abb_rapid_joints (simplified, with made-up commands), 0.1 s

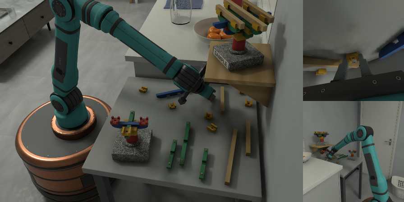R joints 22 15 102 48 57 -96, 820 -152 19, 43 50 -75, -76 65 0, 27. Base. Camera 762 -1138 805, -15 76 -64, 99 14 -7
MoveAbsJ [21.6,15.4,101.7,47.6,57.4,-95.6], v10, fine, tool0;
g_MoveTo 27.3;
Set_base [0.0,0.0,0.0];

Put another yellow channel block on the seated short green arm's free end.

MoveAbsJ [21.8,15.4,101.7,47.5,57.7,-95.7], v10, fine, tool0;
g_MoveTo 0.4;
